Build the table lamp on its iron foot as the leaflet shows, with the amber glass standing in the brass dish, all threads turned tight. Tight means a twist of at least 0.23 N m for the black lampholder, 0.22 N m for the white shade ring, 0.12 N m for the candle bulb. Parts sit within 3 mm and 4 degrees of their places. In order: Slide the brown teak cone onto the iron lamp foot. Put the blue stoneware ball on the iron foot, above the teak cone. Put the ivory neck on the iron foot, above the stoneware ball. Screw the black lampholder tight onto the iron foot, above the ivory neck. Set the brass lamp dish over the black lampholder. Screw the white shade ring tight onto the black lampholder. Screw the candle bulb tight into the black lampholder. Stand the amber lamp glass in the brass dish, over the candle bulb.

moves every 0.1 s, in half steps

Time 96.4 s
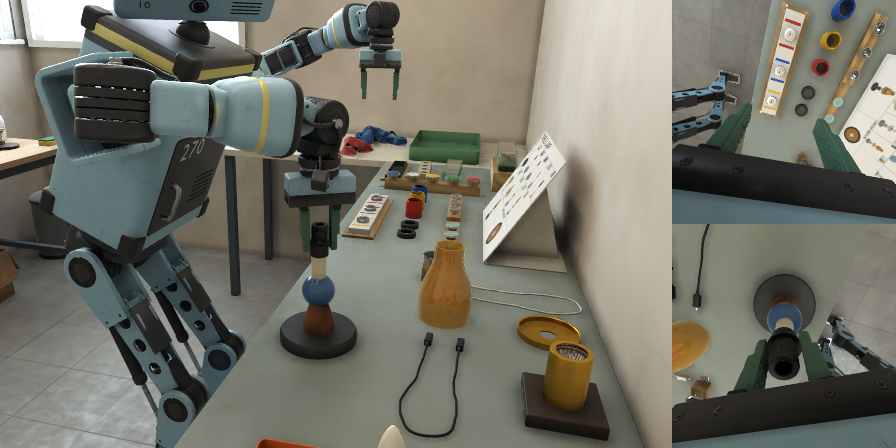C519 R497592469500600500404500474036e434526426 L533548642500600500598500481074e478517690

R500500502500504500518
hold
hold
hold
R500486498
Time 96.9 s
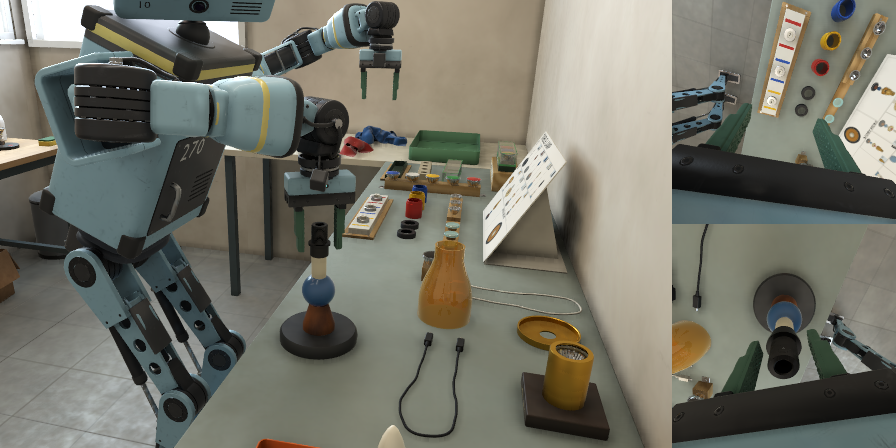C519 R497592469500600500403500475054e434526426 L533548642500600500598500481074e478517690

R500460498e496480501
R500436500e494470501
R500424500e495468505
R500424500e497472505
R498432500e497474505
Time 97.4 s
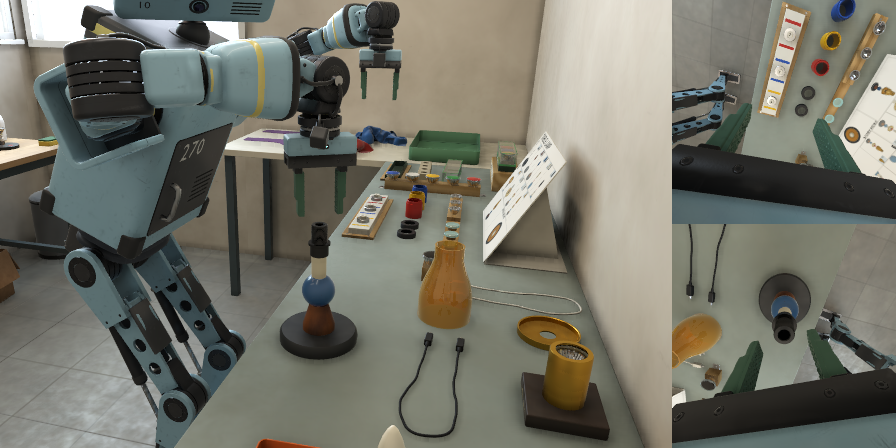C519 R497574469500600500403501475054e432519427 L533549642500600500598500481074e478517690

R498444500
R500454500
R500472500
R500486500
hold
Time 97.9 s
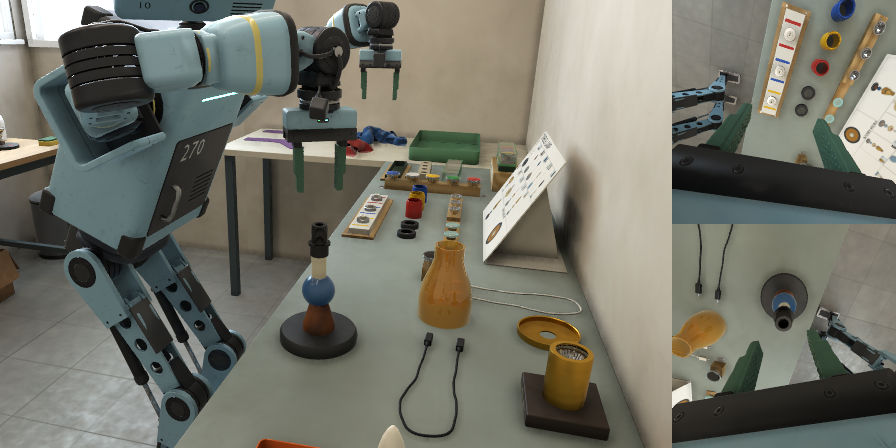C519 R497566469500600500403500475054e432516427 L533548642500600500598500481074e478517690

hold
hold
B500499505
B499496515
B499493526
B499490537
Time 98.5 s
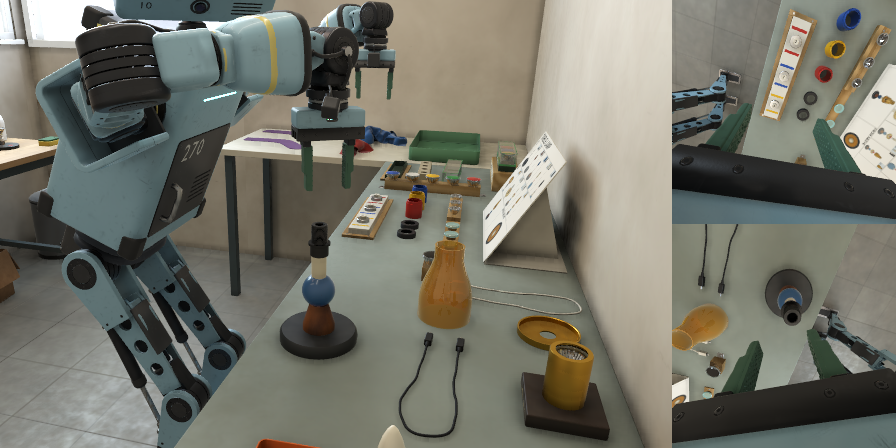C519 R502566472500600500405500470054e437516427 L528548647500600500599500487074e472517692

R500500498 B499488546
B499486554
B499484562
B499482569
B498481574
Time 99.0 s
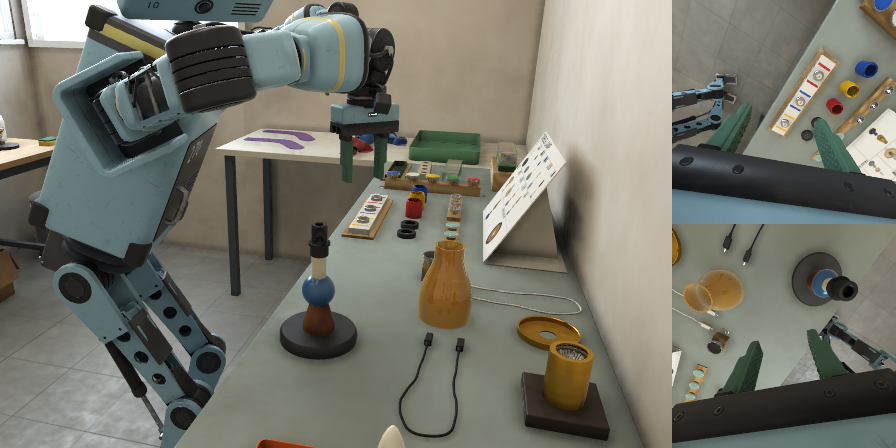C519 R518566489500600500414500449054e463516430 L504548665500600500600500509074e441517696

B498481577
B499480580
B499479581
B499479579
B498480576
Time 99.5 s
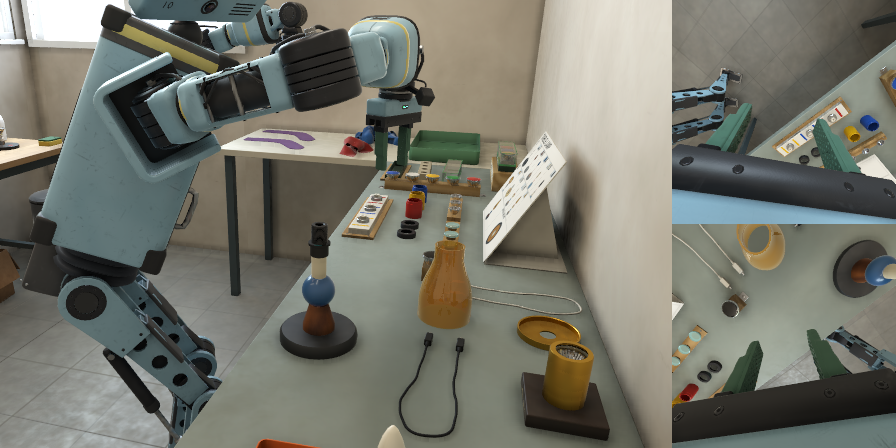C519 R533566515500600500432500426054e497516443 L468548680500600500592500538074e399517691

B498481573
B499483568
B499484561
B499486553
B499488546
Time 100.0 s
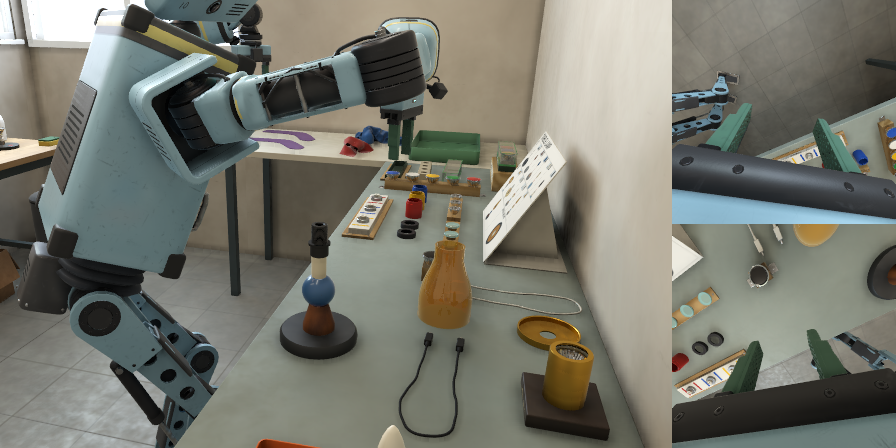C519 R539566538500600500451500413054e522516461 L438548684501600500581500559074e366517677

B499491535
B499494525
B499497514
hold
hold
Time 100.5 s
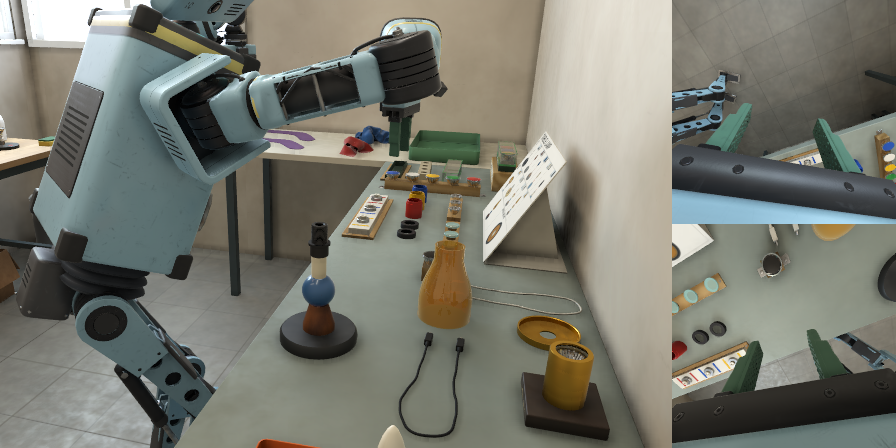C519 R539566545500600500457500410054e529516468 L429548683500600500577500564074e356517671

hold
hold
R520512473500512500476
R540526445500522500500
R554536425500530500500
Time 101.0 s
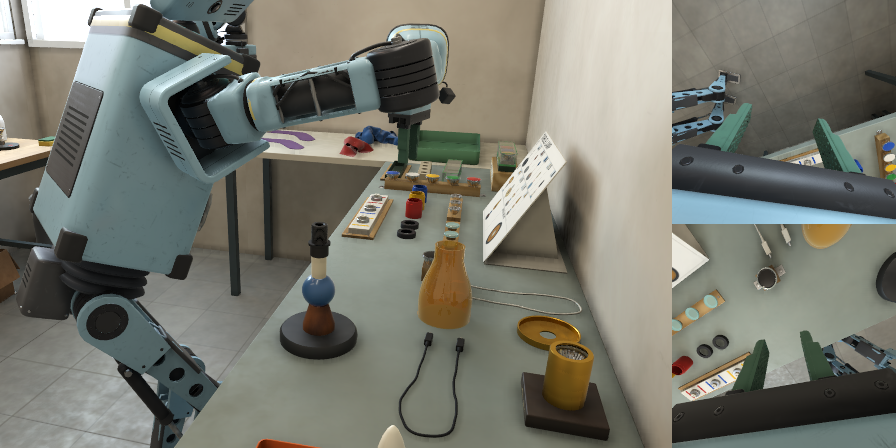C519 R544569537500600500447500415032e528518463 L429548684500600500577500564074e356517671

R561538420500534500500
R561538419500534500500e479524443
R562538417500534500500
R564538417500536500500
R562540417500536500500
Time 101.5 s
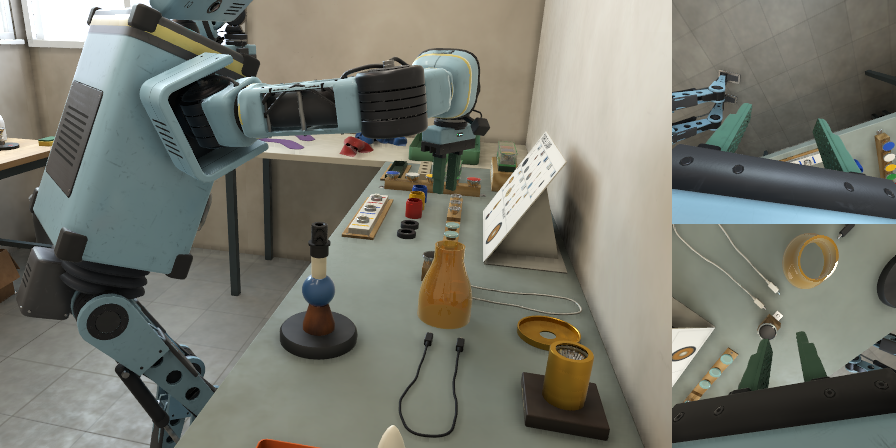C519 R561580514500600500423500437030e523526449 L429548683500600500577500564074e356517671

R561538419500534500500
R561538419500534500500
R564540417500534500500
R564540417500534500500
R561544419498536500500e496508491
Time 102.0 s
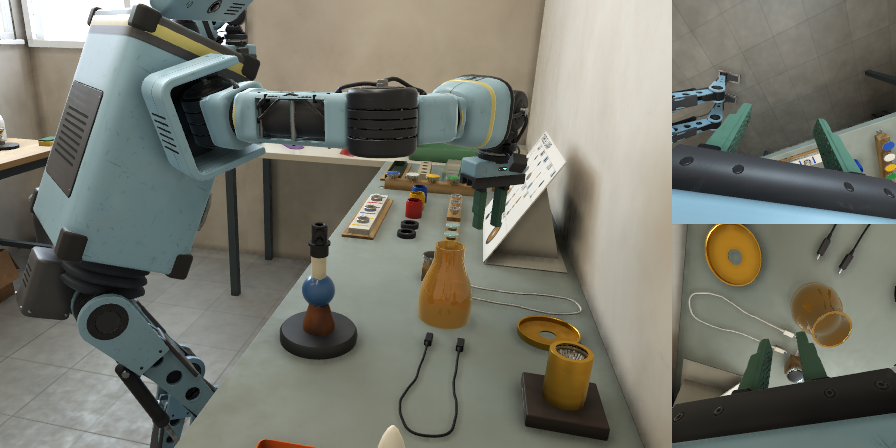C519 R577591491499600501407499464030e519532442 L429548683500600500577500564074e356517671

R561548422498536498500e498506498
R555560429500534498500
R547572438500534500500
R533578458500530500500
R521574476500526500500
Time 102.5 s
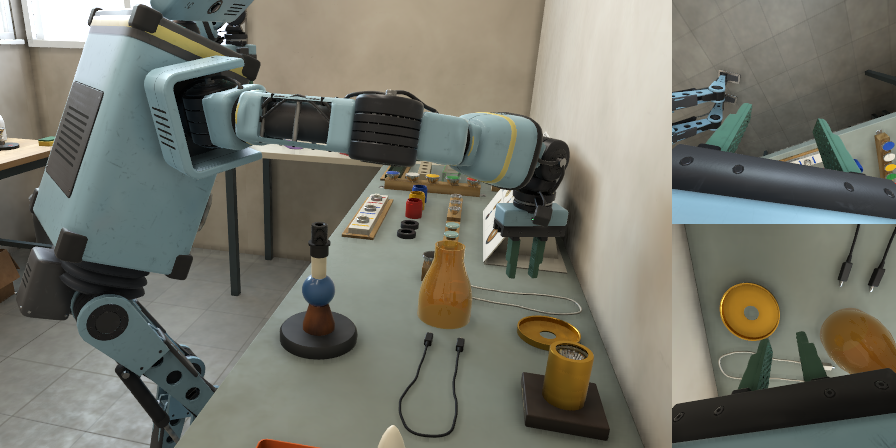C519 R589609475499600500400499494030e520536443 L429548683500600500577500564074e356517671

R511564488500518498500
R505552495498510498500
R500530498
hold
hold
hold
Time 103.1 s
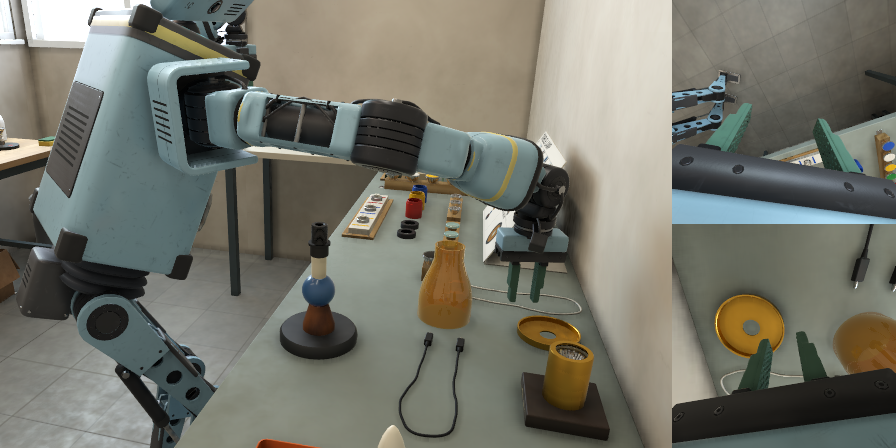C519 R590617474500600499400500501030e522539446 L429548683500600500577500564074e356517671

R500528500
R502556498502500500500e513512519
R502564498
R502556500
R500548500
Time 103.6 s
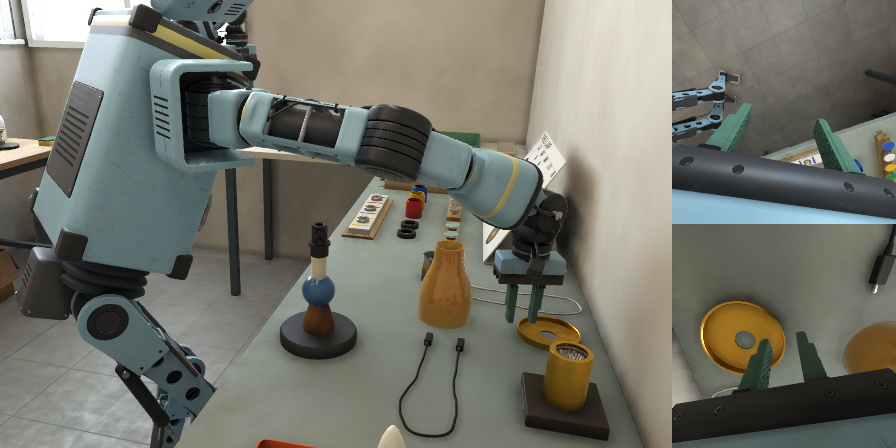C519 R590630473500600500400500501030e524542450 L429548683500600500577500564074e356517671

R502536498
R502520498
R500508500
hold
hold
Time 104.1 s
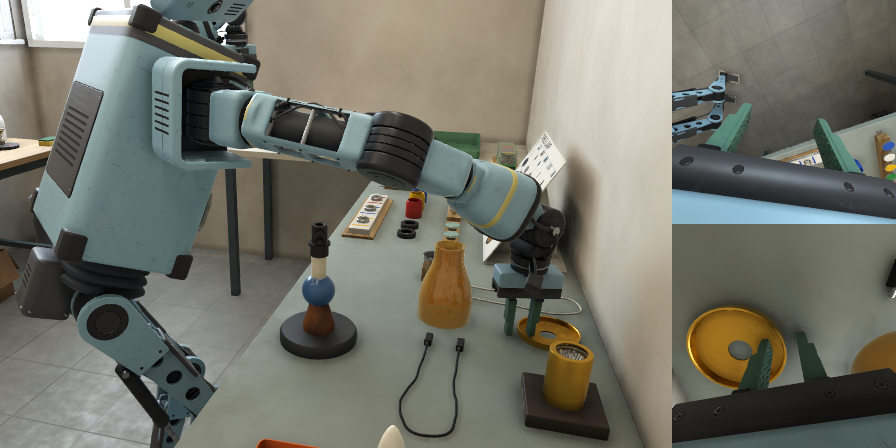C519 R590635473500600500400500501030e525544451 L429548683500600500577500564074e356517671

R500498500500500500470
R500500500
hold
hold
R500494500
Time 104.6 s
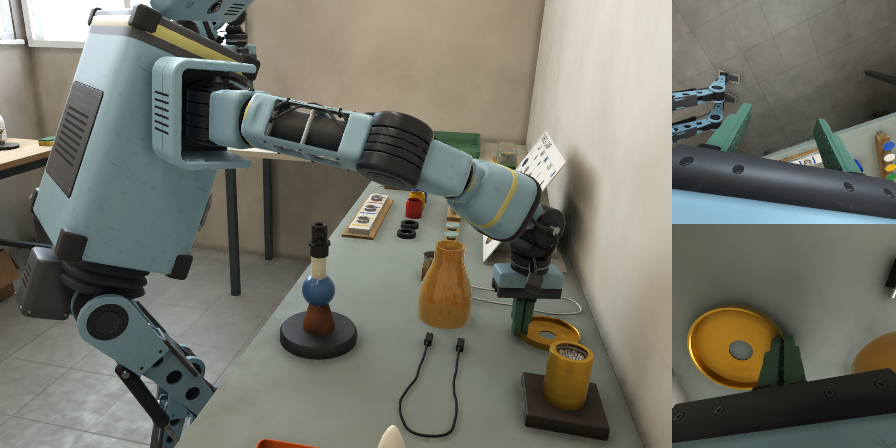C519 R590635473500600500400500501003e525544451 L429548683500600500577500564074e356517671

R498464502
R495428503
R490402508
R483392513
R480388516e482468470
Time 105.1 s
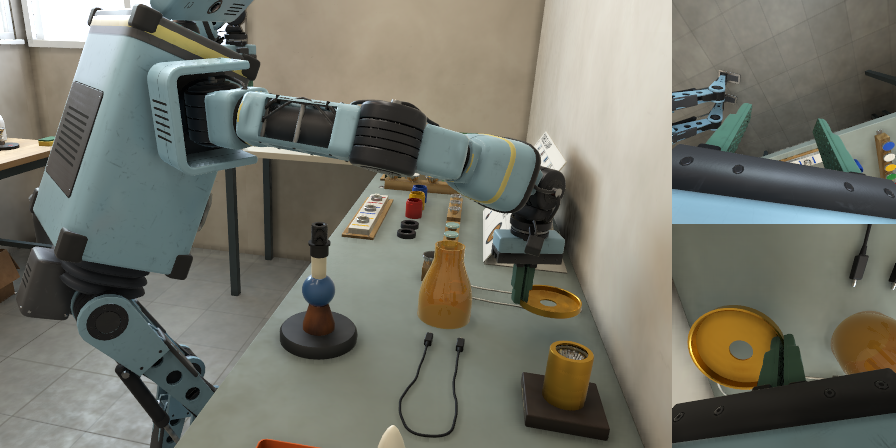C519 R588616475500600501400500501003e521538444 L429548683500600500577500564074e356517671

R478390516e481468474
R478390516
R478394516
R481404514
R483414513498500500500
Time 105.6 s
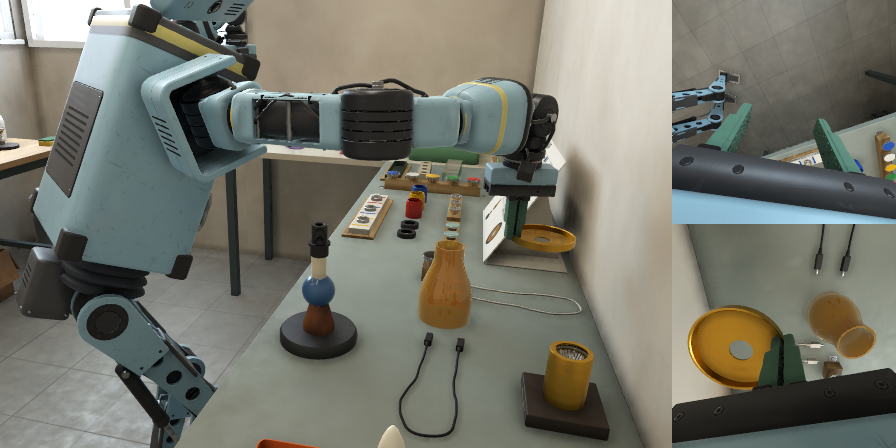C519 R583587480500600501400500501003e517532439 L429548683500600500577500564074e356517671

R487432512
R490450508
R495472505
hold
hold
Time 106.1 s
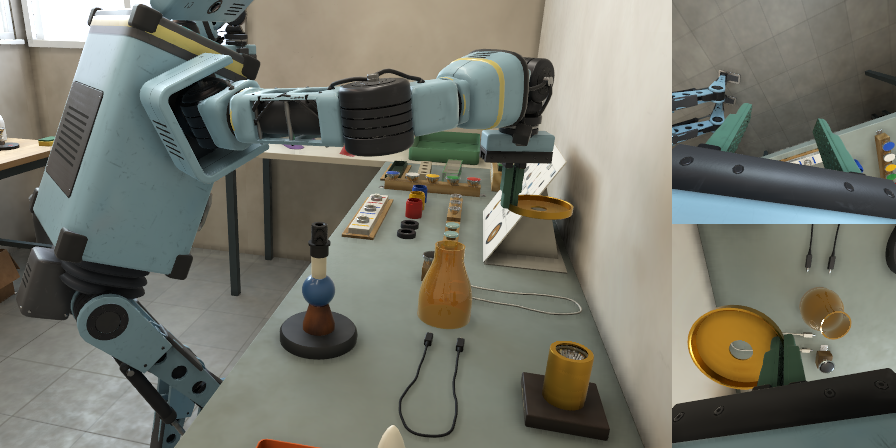C519 R581576481500600500400500501003e517530439 L429548683500600500577500564074e356517671

hold
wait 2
B497497500
B491492500
B485487500
B479482501
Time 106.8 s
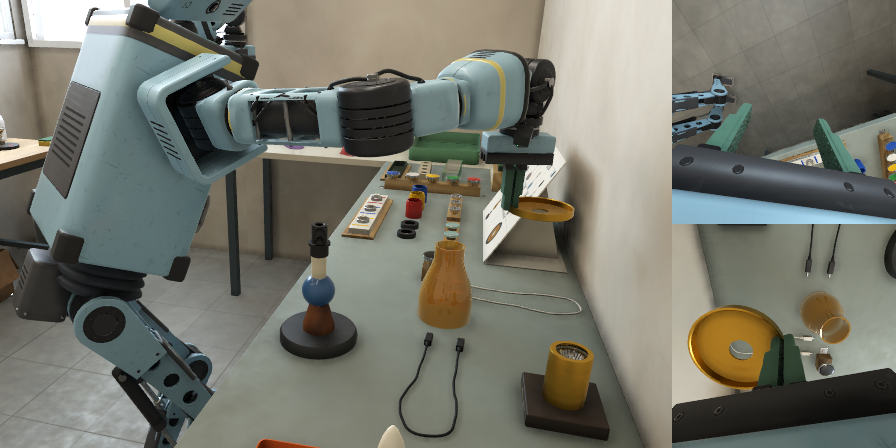C519 R580576478500600500400500501003e516530435 L428549680500600499577500564074e355517667

B473477501
B468472501
B465469500
B462466501
B459464501
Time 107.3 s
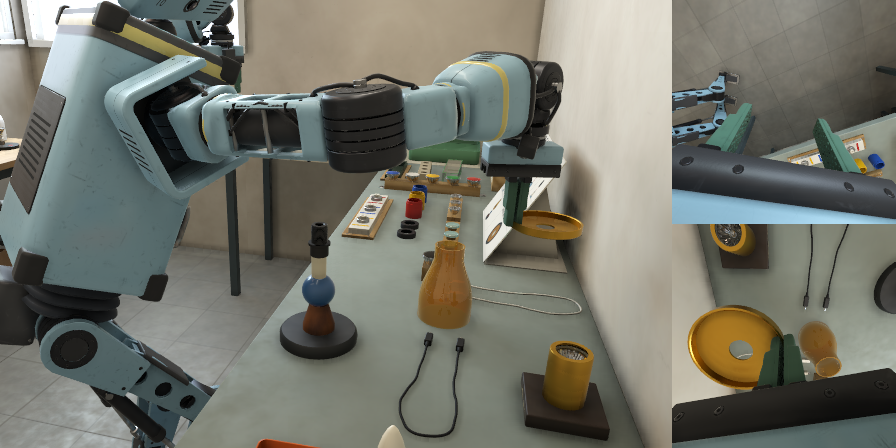C519 R574576456500600500400500501003e511530413 L422549657500600500577500564074e349517645

B459464501
B459464501
B460464501
B461465501
B464468501
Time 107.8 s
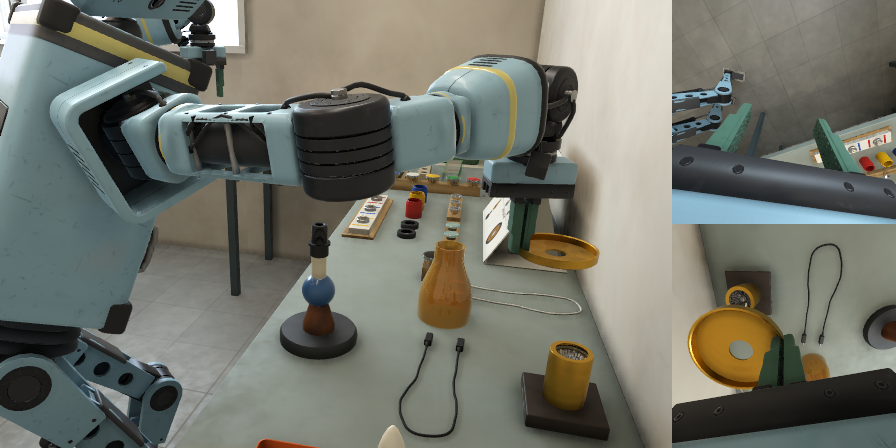C519 R568576427500600500400500500003e505530385 L415548628500600500577500564074e342517616

B468472501
B472476501
B477481500
B483485500
B489490500
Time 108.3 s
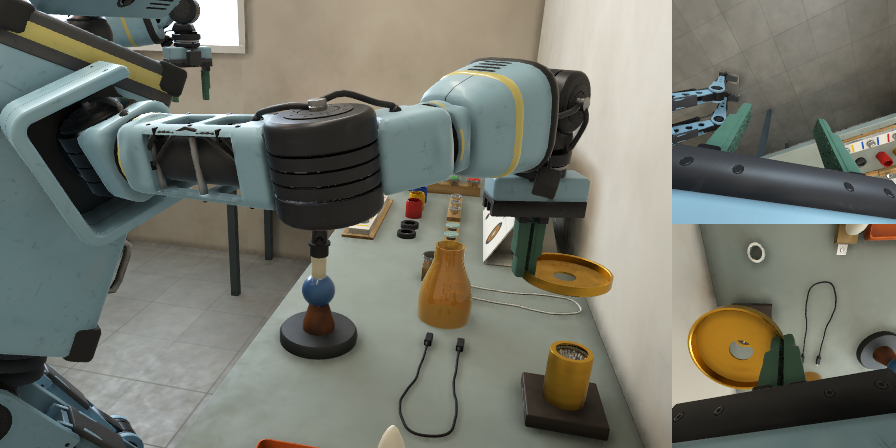C519 R564576409500600500400500500003e500530367 L410548610500600500577500564074e338517597

hold
hold
hold
hold
hold
